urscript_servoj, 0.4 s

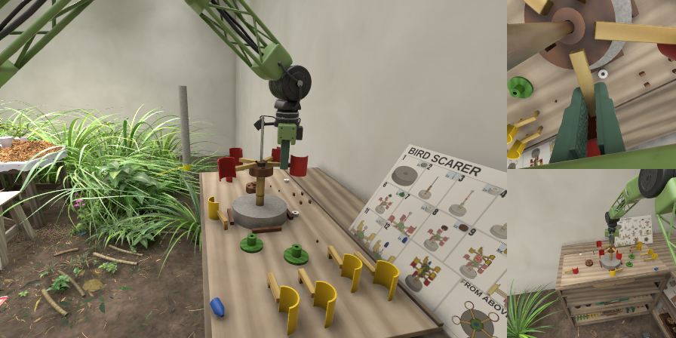R joints 13 42 88 0 50 -154, 917 -198 173, 0 0 -100, 63 78 0, 11. Torso joints 591. Base. Camera 433 -738 413, 54 78 -32, 83 -56 3
servoj([0.2277, 0.7333, 1.5316, 0.0005, 0.8782, -2.6862])
rq_move(229)
set_torso([0.591])
set_base([0.000, 0.000, 0.0000])

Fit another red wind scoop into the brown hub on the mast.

servoj([0.2279, 0.7337, 1.5318, 0.0007, 0.8776, -2.6952])
rq_move(192)
set_base([0.000, 0.000, -0.0001])
